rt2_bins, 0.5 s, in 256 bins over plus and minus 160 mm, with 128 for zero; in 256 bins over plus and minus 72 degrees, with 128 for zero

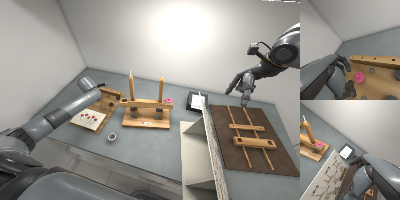R 523 -191 336, -46 8 -88, 89 6 -46, 70, tips 17 -13 122, 29 103 124, 6 44 75, -13 40 67. L 576 530 65, 4 0 -100, -67 -74 -3, 13, tips 17 -26 108, 26 -67 109, 6 -44 75, -13 -40 67. Base. Head 17 49. Camera 125 23 685, 63 19 -75, 29 -96 0

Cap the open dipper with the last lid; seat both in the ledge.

0 128 128 128 128 128 128 69 128 128 128 128 128 128 128 128 128 128 128 128 123 134 125 128 131 131 220 128 128 128 128 128 128 128 128 128 128 128 128 128 128 128 128 128
